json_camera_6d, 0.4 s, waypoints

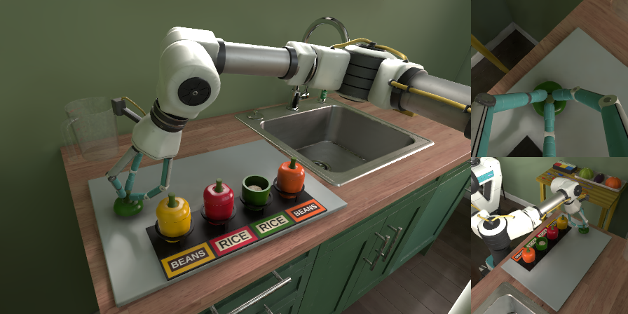R -219 71 575, -52 65 55, 63 -15 77, 8, tips 0 -10 199, 9 6 199, -10 5 199. Camera 444, 6 -85 -53
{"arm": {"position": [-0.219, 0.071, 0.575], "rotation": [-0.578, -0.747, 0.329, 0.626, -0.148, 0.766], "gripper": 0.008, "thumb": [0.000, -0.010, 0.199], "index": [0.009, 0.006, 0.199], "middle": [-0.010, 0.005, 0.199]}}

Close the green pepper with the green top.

{"arm": {"position": [-0.174, 0.010, 0.542], "rotation": [-0.554, -0.747, 0.367, 0.665, -0.133, 0.735], "gripper": 0.000, "thumb": [0.000, -0.003, 0.197], "index": [0.000, 0.000, 0.196], "middle": [-0.002, 0.001, 0.196]}}
